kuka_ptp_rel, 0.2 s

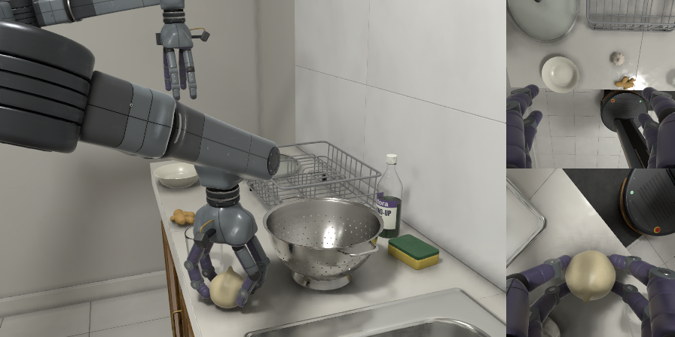R joints 83 40 -110 85 -93 66 87, 588 -132 32, 0 0 -100, -77 64 0, 54, tips 22 -37 176, 22 36 175, -22 37 175, -22 -36 175. L joints 97 72 -90 84 -89 98 -79, 603 441 325, 0 0 -100, 0 -100 0, 151, tips 22 88 176, 22 -88 176, -22 -88 176, -22 88 176. Torso joints 743. Camera 425 -915 535, 26 91 -32, 96 -28 -3

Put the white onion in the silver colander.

R: PTP_REL {A1 0.72, A2 0.32, A3 0.36, A4 0.63, A5 0.29, A6 0.86, A7 0.11}
R: GRIP(39.4)
